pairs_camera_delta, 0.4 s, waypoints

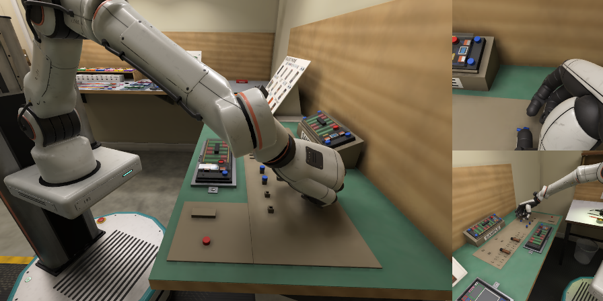R 190 75 508, 11 47 88, 98 10 -18, 12, tips 24 43 154, 25 91 157, 9 62 105, -14 57 94, -30 56 84. Base. Camera 1143, 1 -89 -46

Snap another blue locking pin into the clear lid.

position x=-1 y=+18 z=+10 rotation rx=+0.4 ry=-2.0 rz=-0.4 grip=+1 thumb thumb_x=+0 thumb_y=+0 thumb_z=+0 index index_x=+0 index_y=+0 index_z=+0 middle middle_x=+0 middle_y=+0 middle_z=+0 ring ring_x=+0 ring_y=+0 ring_z=+0 little little_x=+0 little_y=+0 little_z=+0 | base forward=+0 left=+0 turn_left=+0.0
